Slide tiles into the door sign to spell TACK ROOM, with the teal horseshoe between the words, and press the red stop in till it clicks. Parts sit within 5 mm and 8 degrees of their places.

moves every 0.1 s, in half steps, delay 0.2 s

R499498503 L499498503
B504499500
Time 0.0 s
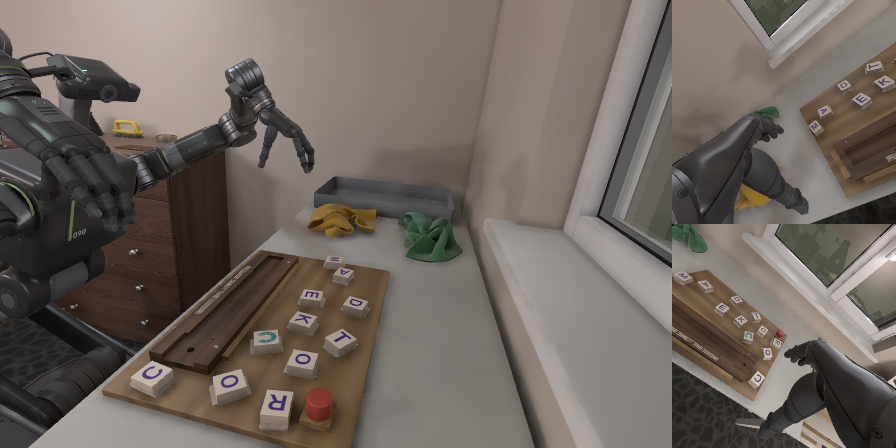C520 R423536352500600500598500481096t515488623i521606624m504606625r487607622l472604602e345536326 L471540462500600500402500519096t515512623i521394624m504394625r487393622l472396602e424527534

B515498500
B529495500
R508502499 B541493500
B547492500
B547492500
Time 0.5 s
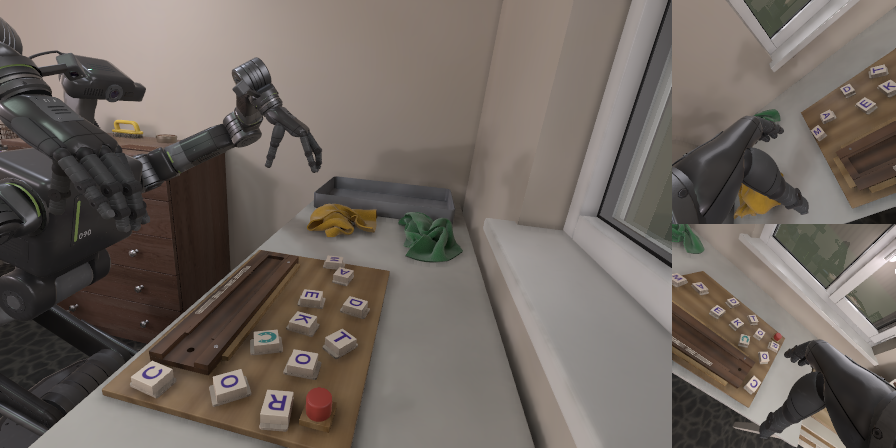C520 R433536348500600500598500481096t515488623i521606624m504606625r487607622l472604602e356536322 L481540458500600500402500519096t515512623i521394624m504394625r487393622l472396602e435527530

B542493500
B533495500
B519497500
hold
hold
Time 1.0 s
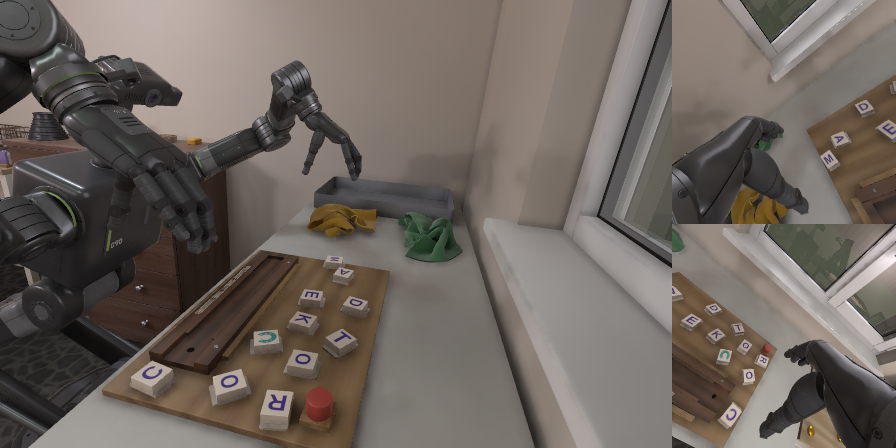C520 R453537341499600500598501481096t515488623i521606624m504606625r487607622l472604602e374536315 L501540451499600500402499519096t515512623i521394624m504394625r487393622l472396602e453526523

hold
hold
hold
hold
hold
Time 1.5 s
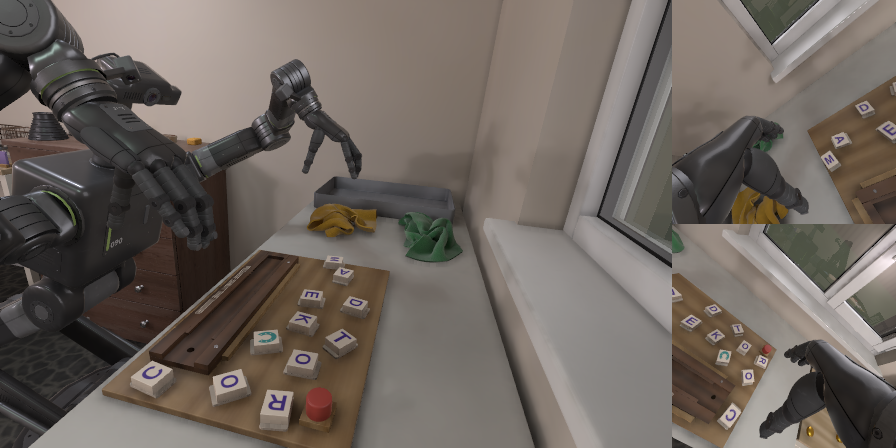C520 R452537341500600500598500481096t515488623i521606624m504606625r487607622l472604602e374536315 L500540451500600500402500519096t515512623i521394624m504394625r487393622l472396602e453527523

hold
hold
hold
hold
Ri499500500m500495500r500499500
